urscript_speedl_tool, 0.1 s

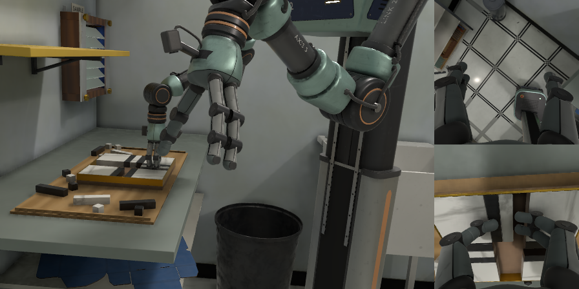R -177 368 1238, 0 100 0, -5 0 -100, 25, tips 0 -22 130, 12 20 131, -12 20 131. L -27 121 491, -22 92 -32, -55 16 82, 126, tips 0 75 145, 12 -74 147, -12 -74 147. Base. Camera 410, 1 22 97, 100 -6 0

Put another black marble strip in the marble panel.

speedl(in_tool([0.003, 0.020, -0.030, 0.00, 0.00, 0.00]), a=5) # right
rq_move(205) # right
set_thumb([0.000, 0.000, 0.000]) # right
set_index([0.000, 0.000, 0.000]) # right
set_middle([0.000, 0.000, 0.000]) # right
speedl(in_tool([0.000, 0.000, 0.000, 0.00, 0.00, 0.00]), a=5) # left
rq_move(0) # left
set_thumb([0.000, 0.000, 0.000]) # left
set_index([0.000, 0.000, 0.000]) # left
set_middle([0.000, 0.000, 0.000]) # left
set_base([0.000, 0.000, 0.00])
